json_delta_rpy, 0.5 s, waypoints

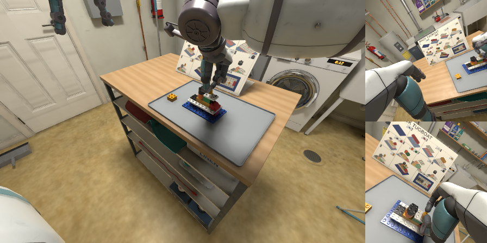R 682 153 109, 0 0 -100, 97 -26 0, 0, tips 24 43 133, 28 72 136, 9 56 78. L 536 496 299, 0 0 -100, -100 0 0, 119, tips 21 14 152, 30 -130 154, 6 -130 154. Camera 254 39 362, 64 35 -69, 48 -88 0

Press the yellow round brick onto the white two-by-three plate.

{"right": {"position": {"x": -2.3, "y": 0.1, "z": -7.4}, "rotation": {"roll": 5.8, "pitch": -3.6, "yaw": -0.2}, "thumb": {"thumb_x": 0.5, "thumb_y": 4.8, "thumb_z": -2.1}, "index": {"index_x": 0.6, "index_y": -5.2, "index_z": -2.7}, "middle": {"middle_x": 0.0, "middle_y": 0.0, "middle_z": -0.1}}, "left": {"position": {"x": -0.2, "y": 0.1, "z": 0.1}}}
